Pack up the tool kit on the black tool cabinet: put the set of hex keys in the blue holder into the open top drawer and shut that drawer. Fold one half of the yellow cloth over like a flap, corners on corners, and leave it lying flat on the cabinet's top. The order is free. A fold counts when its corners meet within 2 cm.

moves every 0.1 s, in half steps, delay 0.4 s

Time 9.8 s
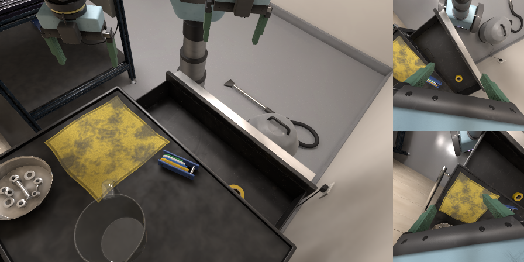C557 R439605364500600500600500501110e386577408 L524591376501600499600499501110e597548389

hold
L494508490500494500500
L486522474498484502494
L477534456498476504500
L469544444498468504496
L467548439498464504500
L465550437496464504497
L465550437496464506500
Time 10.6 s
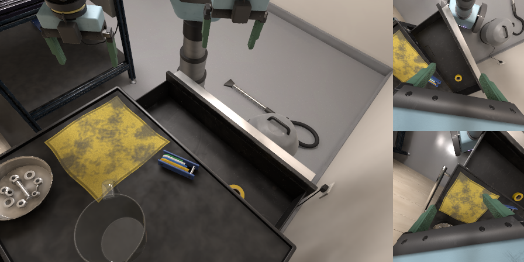C557 R439605364500600500600500501110e386577408 L521595370499600499599501512104e595550387

L467552437496462506496
L467550437496462506500
L465550435496462504496
L465550437496462504500
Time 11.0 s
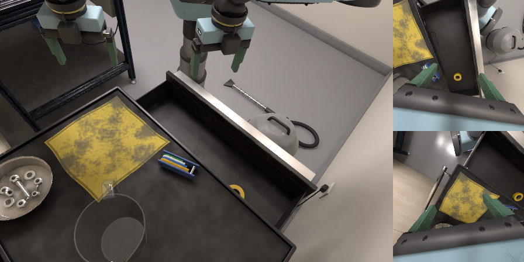C557 R439605364500600500600500501110e387577408 L513606357497600496592504538097e587556383

L465550437496464506496
L467550435494464506500
L467552435494462504497
L465550437496462504500
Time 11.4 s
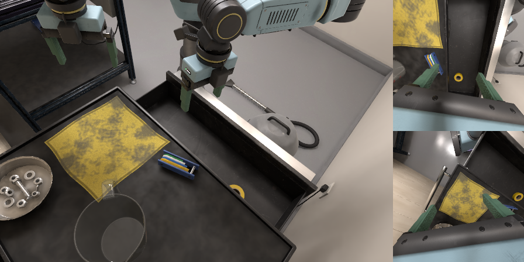C557 R439605363500600500600500501110e387577408 L506617343495600493577508563089e576562380

L467548439496464506500
L473542446496470506500
L479530460496478504500
L488516476498486502500
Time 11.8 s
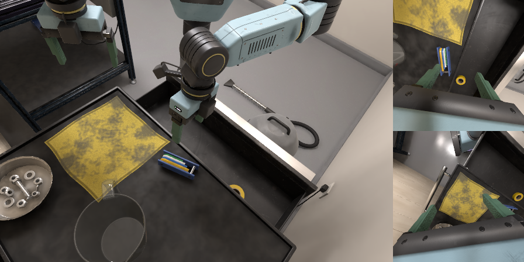C557 R439605363500600500600500501110e387577408 L498629329494599489557512582082e563570379

L494506490498494500497
L498500498498500500497
L500500500498500500497
L502500498500500500500
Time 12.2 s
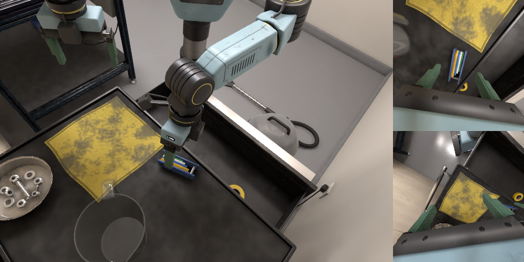C557 R439605363500600500600500501110e387577408 L494635321494599486541515590082e551575381

hold
L498500500
hold
hold
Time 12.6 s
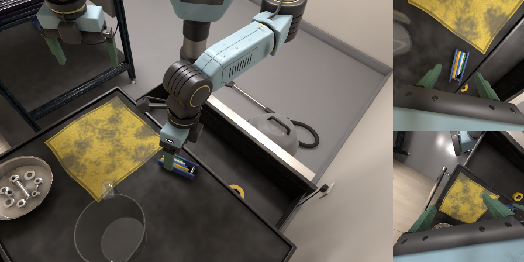C557 R439605364500600500600500501110e386577408 L494636320494599486541516590079e551575381

L500504500500500500481
L502522498502498500500
L502540496502496500479
L500544494
L500538494
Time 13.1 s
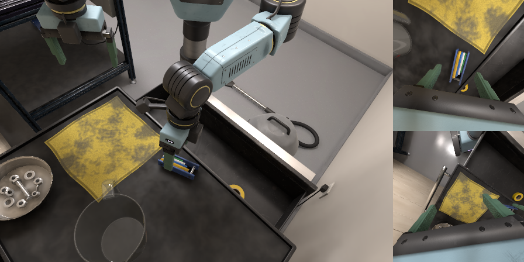C557 R439605364500600500600500501110e386577408 L493636320494599486541515590078e550576381

L500536496
L500532496
L500520496
hold
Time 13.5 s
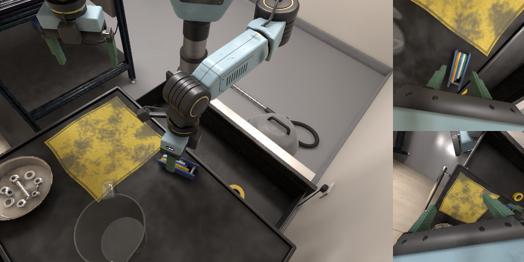C557 R439605363500600500600500501110e386577408 L494643319494599487539514591057e547581382

hold
hold
L500500500500500500460
L500500500500500500460
